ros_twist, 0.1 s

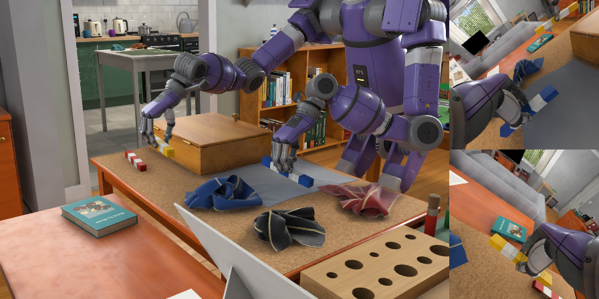R 680 -139 897, 2 0 -100, 100 -5 2, 15, tips 15 29 125, 21 59 126, 4 58 125, -13 58 121. L 441 103 848, 0 0 -100, -100 -4 0, 15, tips 14 -30 124, 21 -60 125, 4 -60 125, -12 -56 121. Base. Camera 1189 924 1239, -54 -79 -30, -83 56 -1

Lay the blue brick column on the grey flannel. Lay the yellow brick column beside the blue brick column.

right_twist: {linear: {x: -0.039, y: 0.000, z: 0.021}, angular: {x: 0.04, y: 0.08, z: 0.09}}
right_gripper: {position: 0.000}
right_thumb: {thumb_x: 0.000, thumb_y: 0.000, thumb_z: 0.000}
right_index: {index_x: 0.000, index_y: 0.000, index_z: 0.000}
right_middle: {middle_x: 0.000, middle_y: 0.000, middle_z: 0.000}
right_ring: {ring_x: 0.000, ring_y: 0.000, ring_z: 0.000}
left_twist: {linear: {x: -0.008, y: -0.148, z: -0.021}, angular: {x: 0.00, y: 0.00, z: -0.11}}
left_gripper: {position: 0.000}
left_thumb: {thumb_x: 0.013, thumb_y: -0.010, thumb_z: 0.000}
left_index: {index_x: 0.000, index_y: 0.000, index_z: 0.000}
left_middle: {middle_x: 0.000, middle_y: 0.000, middle_z: 0.000}
left_ring: {ring_x: 0.000, ring_y: 0.000, ring_z: 0.000}
cmd_vel: {linear: {x: 0.000, y: 0.000}, angular: {z: 0.00}}
